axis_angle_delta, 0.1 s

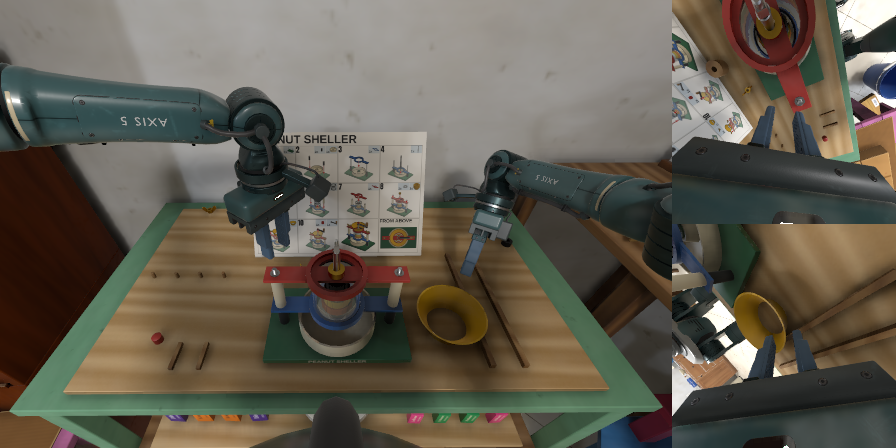R 513 -270 97, -47 28 -84, 72 -43 -54, 25. L 461 101 214, 0 1 -100, -81 59 0, 26. Base. Head 0 40. Camera 114 0 550, 77 0 -64, 0 -100 0

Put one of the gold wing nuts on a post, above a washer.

right position: 0.0 0.0 0.0; rotation: -0.58 -0.20 -0.79 0.1
left position: 0.8 -0.1 -0.5; rotation: 0.00 0.00 1.00 9.0
base: 0.0 0.0 0.0
head: 0.1 0.1
